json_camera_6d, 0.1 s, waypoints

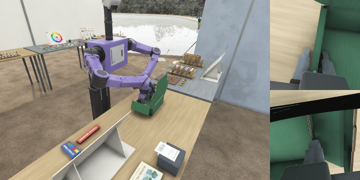R 64 123 1147, -2 88 48, -47 41 -78, 0. L 190 67 1355, 52 82 26, -50 53 -69, 23. Base. Camera 1514, 3 -88 -48
{"right": {"position": [0.064, 0.123, 1.147], "rotation": [0.882, 0.241, -0.405, -0.471, 0.414, -0.779], "gripper": 0.000}, "left": {"position": [0.190, 0.067, 1.355], "rotation": [0.697, -0.230, -0.679, -0.495, 0.530, -0.688], "gripper": 0.023}, "base": [0.000, 0.000, 0.000]}

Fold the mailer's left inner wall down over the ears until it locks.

{"right": {"position": [0.065, 0.127, 1.148], "rotation": [0.882, 0.247, -0.400, -0.470, 0.418, -0.778], "gripper": 0.000}, "left": {"position": [0.191, 0.076, 1.360], "rotation": [0.686, -0.251, -0.683, -0.490, 0.534, -0.689], "gripper": 0.023}, "base": [0.000, 0.000, -0.001]}
